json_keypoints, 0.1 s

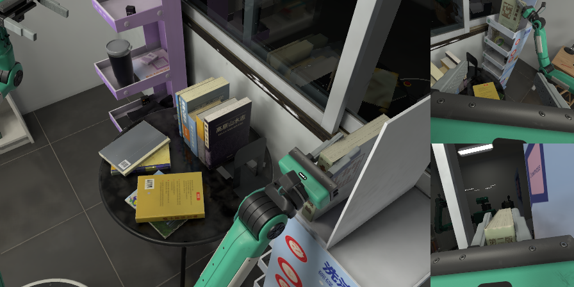R 841 -397 574, 94 0 33, 0 -100 0, 32. L 494 252 634, 52 -78 -34, -82 -57 6, 110. Camera 373 -647 1118, 37 55 -75, 83 -56 -1
{"right": {"points": [727.9, -396.7, 533.6, 840.9, -370.7, 573.8, 841.0, -422.4, 573.7]}, "left": {"points": [431.0, 345.5, 675.1, 440.8, 214.5, 638.0, 547.0, 289.1, 630.4]}}

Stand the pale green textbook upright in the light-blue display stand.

{"right": {"points": [727.5, -396.3, 533.4, 840.1, -355.2, 574.6, 840.3, -436.9, 574.6]}, "left": {"points": [430.7, 345.8, 675.1, 440.5, 214.8, 638.0, 546.7, 289.4, 630.6]}}
